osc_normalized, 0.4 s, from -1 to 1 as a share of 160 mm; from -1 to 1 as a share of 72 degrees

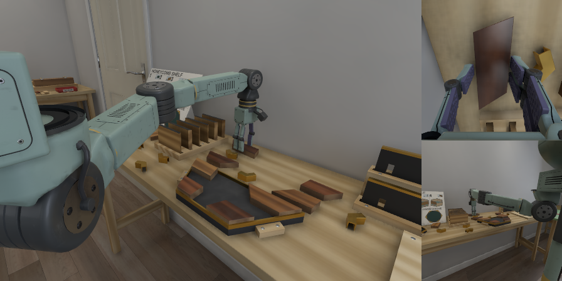R 897 101 32, 0 0 -100, -99 16 0, 54. Camera 176 -309 377, 72 58 -38, 63 -78 2

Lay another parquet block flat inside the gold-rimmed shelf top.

[0.000, 0.000, 0.000, 0.000, 0.000, 0.000, 0.27]
